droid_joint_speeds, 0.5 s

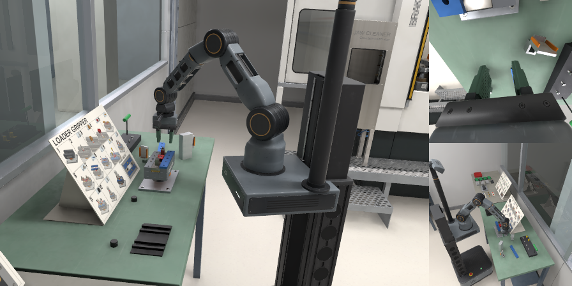R joints 47 35 103 0 42 -124, 372 -339 975, 0 0 -100, 97 -22 0, 40. Torso joints 591. Base. Camera 512 1152 1516, -22 -91 -34, -98 21 6

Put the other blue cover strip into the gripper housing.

[0.16, 0.58, -0.67, 0.01, 0.08, -0.29, 0.58, 0.000, 0.000, 0.000, 0.000]
